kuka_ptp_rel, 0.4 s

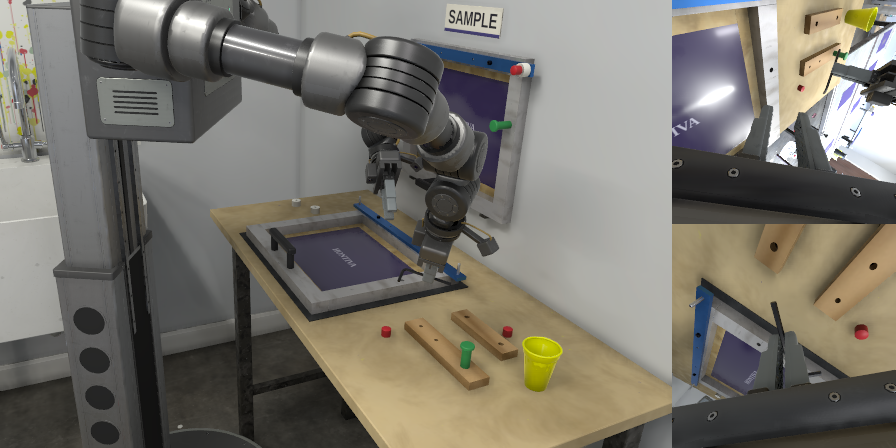R joints 84 18 -118 84 -39 10 -7, 531 -69 100, -7 40 -91, -28 -89 -37, 5. L joints 45 50 -67 109 -43 -1 140, 457 141 143, 13 -76 -64, 11 -63 77, 25. Torso joints 875. Base. Camera 414 -1086 602, -6 93 -37, 100 7 3

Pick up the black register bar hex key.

R: PTP_REL {A1 -2.92, A2 -6.95, A3 2.06, A4 -3.48, A5 6.59, A6 1.18, A7 -9.67}
R: GRIP(0.0)
L: PTP_REL {A1 -0.13, A2 -0.08, A3 -0.06, A4 -0.23, A5 0.11, A6 0.03, A7 -0.24}
SET_torso({t1 1.8})
